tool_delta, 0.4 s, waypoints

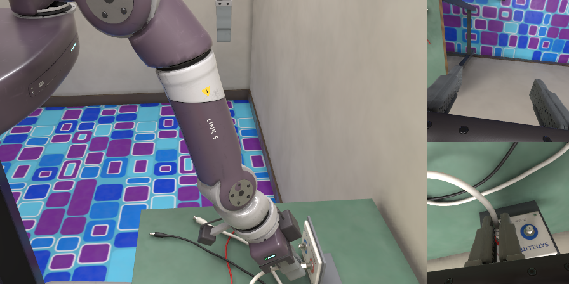R 123 550 458, 49 87 9, -6 -7 100, 11. L 19 291 883, 0 100 0, 2 0 100, 94. Base. Camera 1410, -1 55 83, 100 1 0

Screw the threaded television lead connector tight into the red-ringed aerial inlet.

R498499502450498530497 L500499500 B500500500
